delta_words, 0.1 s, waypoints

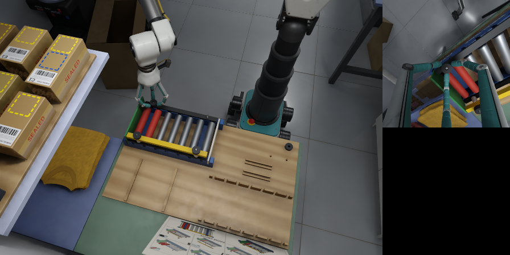R -164 902 625, -3 100 -2, 12 -1 -99, 29, tips 0 -21 198, 19 11 199, -18 11 199. Base. Camera 1765, -1 87 49, 100 2 0

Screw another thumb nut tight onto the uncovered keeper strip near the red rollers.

R up 3 near 1 tipaway 1 ccw 34 tipright 1 open 3t500498500i501500500m498501500 B500500500
